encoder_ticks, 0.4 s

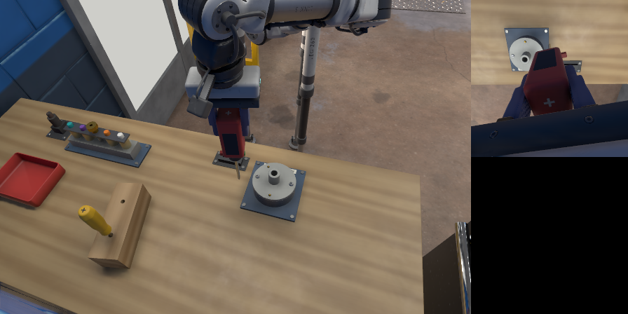R joints -49 116 71 89 63 107 -52, 721 -19 279, 0 0 -100, 5 -100 0, 42. Torso joints 589. Base. Camera 1073 80 681, -57 -16 -80, -14 99 -10
1495,3370,2857,3059,2763,3270,1461,42,589,0,0,2048

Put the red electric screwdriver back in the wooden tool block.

1671,3395,2922,2963,2767,3252,1398,29,589,0,0,2048
